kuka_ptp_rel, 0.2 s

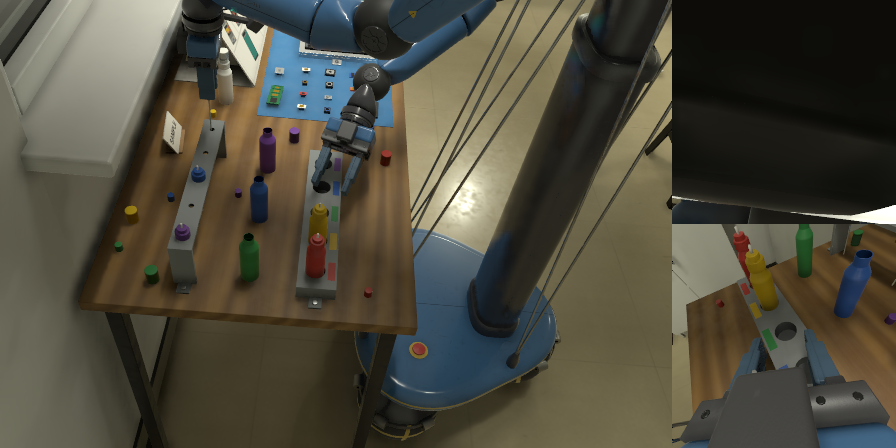R joints -35 -10 76 72 -32 -89, 345 106 67, 29 82 -50, 94 -34 0, 50. L joints -22 32 63 0 -95 26, 588 10 195, 1 0 -100, 6 -100 0, 24. Torso joints 765. Base. Camera 367 958 891, -3 -67 -74, -100 -4 8

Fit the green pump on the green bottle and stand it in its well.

R: PTP_REL {A1 -0.08, A2 -0.01, A3 0.02, A4 -0.06, A5 0.08, A6 0.09}
L: PTP_REL {A1 1.04, A2 -1.61, A3 5.48, A4 0.18, A5 -3.91, A6 13.44}
L: GRIP(0.3)
